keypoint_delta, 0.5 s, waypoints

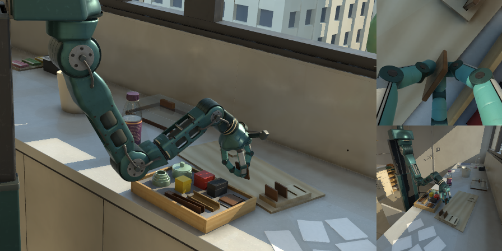R 211 729 1589, 28 96 5, -71 24 -66, 3, tips 0 -13 153, 7 4 151, -7 4 151. Base. Camera 1663, 2 35 94, 100 -7 0

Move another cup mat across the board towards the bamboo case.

R500506500497501497503499503t500506495i499497498m500497498
